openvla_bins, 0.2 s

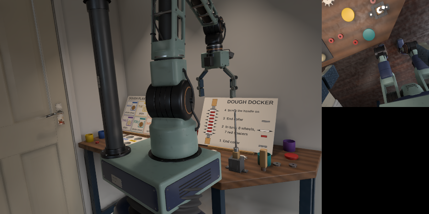R 229 -41 920, 8 98 17, 67 7 -74, 138. Base. Camera 472, -8 -98 -17

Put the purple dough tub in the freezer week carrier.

128 128 128 128 128 128 255 137 107 128
